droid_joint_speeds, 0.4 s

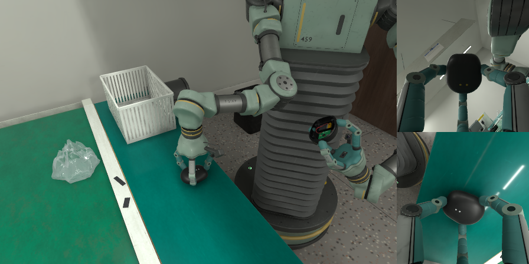R joints 59 -21 65 84 78 121 130, 535 -323 22, 0 0 -100, 69 -72 0, 67, tips 0 -42 146, 37 21 146, -35 19 146. L joints 42 25 -77 68 -123 -94 -69, 489 23 203, 9 -66 75, -69 -59 -42, 64, tips 0 43 146, 34 -20 146, -32 -19 146. Torso joints 341. Camera 1107 -109 625, -76 -26 -59, -30 95 -3

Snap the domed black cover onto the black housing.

[0.57, 0.03, 0.31, 0.03, -0.61, 0.30, -0.57, 0.63, 0.000, 0.000, 0.000, 0.000, 0.003, 0.001, 0.002, 0.003, -0.001, 0.06, -0.19, -0.04, 0.07, -0.05, 0.29, -0.27, 0.66, 0.000, 0.000, 0.000, 0.002, 0.003, 0.000, 0.000, 0.000, 0.000, 0.003]
